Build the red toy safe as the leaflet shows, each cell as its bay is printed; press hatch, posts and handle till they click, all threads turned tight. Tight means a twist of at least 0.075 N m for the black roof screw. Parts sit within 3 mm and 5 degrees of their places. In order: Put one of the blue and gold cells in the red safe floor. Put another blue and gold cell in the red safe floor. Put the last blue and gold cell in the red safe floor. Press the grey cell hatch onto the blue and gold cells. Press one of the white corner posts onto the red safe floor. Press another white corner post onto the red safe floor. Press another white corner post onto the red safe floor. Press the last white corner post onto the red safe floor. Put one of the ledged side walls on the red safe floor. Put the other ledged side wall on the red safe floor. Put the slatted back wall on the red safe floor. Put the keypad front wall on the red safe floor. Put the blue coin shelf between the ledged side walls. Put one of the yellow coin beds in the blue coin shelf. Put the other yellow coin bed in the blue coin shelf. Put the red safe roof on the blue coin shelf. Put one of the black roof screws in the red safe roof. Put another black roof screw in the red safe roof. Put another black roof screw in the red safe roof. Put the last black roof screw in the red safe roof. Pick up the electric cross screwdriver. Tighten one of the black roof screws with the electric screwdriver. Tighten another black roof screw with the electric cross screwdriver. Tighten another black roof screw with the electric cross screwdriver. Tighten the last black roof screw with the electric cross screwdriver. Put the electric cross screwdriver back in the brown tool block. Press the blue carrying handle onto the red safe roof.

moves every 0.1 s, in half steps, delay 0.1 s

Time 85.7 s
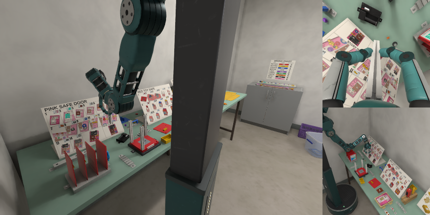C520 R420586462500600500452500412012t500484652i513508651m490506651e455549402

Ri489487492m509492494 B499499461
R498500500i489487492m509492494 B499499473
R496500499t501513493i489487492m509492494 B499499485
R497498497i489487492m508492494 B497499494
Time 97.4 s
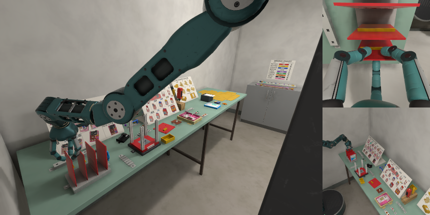C520 R400603378498600496529497404022t500480653i517510653m483510653e470534348

R497522497t500506500i495497500m505497500
R500512498t500506500i495497500m505497500
Rt500506500i495497500m505497500
Rt500506499i495497500m501499499
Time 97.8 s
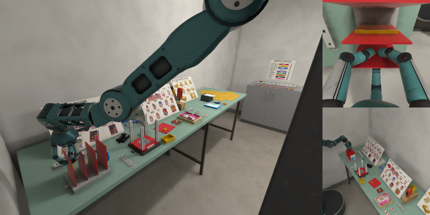C520 R400607378498600496529497404009t500487653i510506653m488507653e468532349

Rt500507499i495497500
Rt500504498i499499499m504497498
R500504500t500507496i494497496m512493495
R500504500t500512493i489494492m518490491
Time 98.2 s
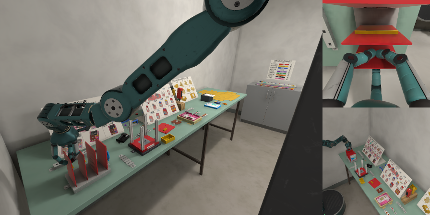C520 R400607378498600496529497404005t500490654i506503652m487507654e469532349

Rt500515492i486492490m521488488
hold
hold
hold
R500494500
